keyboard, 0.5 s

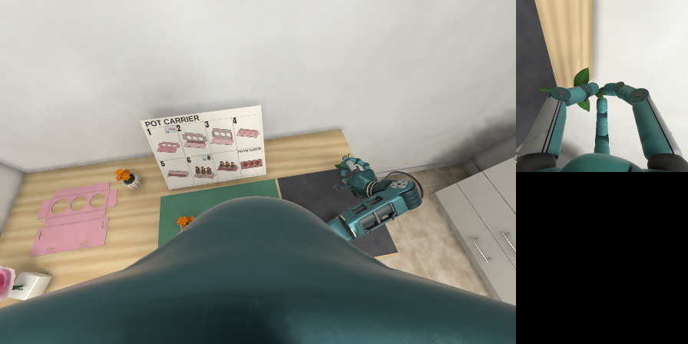R 333 635 369, -12 37 92, 38 -84 38, 14, tips 0 -15 152, 10 6 152, -17 10 153. Base. Camera 778, 0 89 45, 100 0 0

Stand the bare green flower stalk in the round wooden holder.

> d14 r36 s28 i13 e7 j5 x14
